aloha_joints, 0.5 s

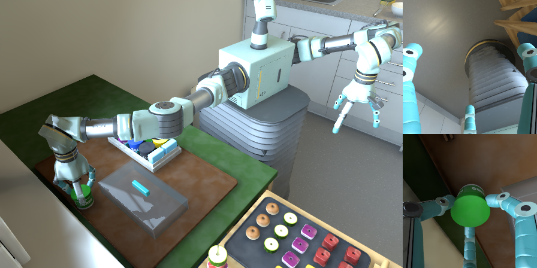R joints 115 62 71 57 44 110 -24, 50 -819 840, -1 -5 -100, 68 74 -4, 51, tips 0 -32 145, 29 17 145, -30 17 145. L joints 115 11 -89 88 -106 119 -51, 452 -11 946, 0 0 -100, 0 -100 0, 142, tips 0 82 147, 71 -41 147, -71 -41 147. Torso joints 162. Base. Camera 756 -896 1547, -60 48 -63, 64 77 -2
[2.004, 0.190, -1.547, 1.545, -1.849, 2.072, -0.888, 1.00, 0.000, 0.082, 0.147, 0.071, -0.041, 0.147, -0.071, -0.041, 0.147, 2.002, 1.084, 1.246, 0.994, 0.767, 1.924, -0.424, 0.36, 0.000, -0.032, 0.145, 0.029, 0.017, 0.145, -0.030, 0.017, 0.145, 0.162, 0.000, 0.000, 0.000]

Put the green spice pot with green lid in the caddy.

[2.005, 0.180, -1.550, 1.534, -1.849, 2.074, -0.891, 1.00, 0.000, 0.082, 0.147, 0.071, -0.041, 0.147, -0.071, -0.041, 0.147, 1.966, 1.142, 1.313, 0.887, 0.736, 1.940, -0.369, 0.26, 0.000, 0.005, 0.125, -0.015, -0.008, 0.113, 0.015, -0.009, 0.114, 0.162, 0.000, 0.000, 0.000]
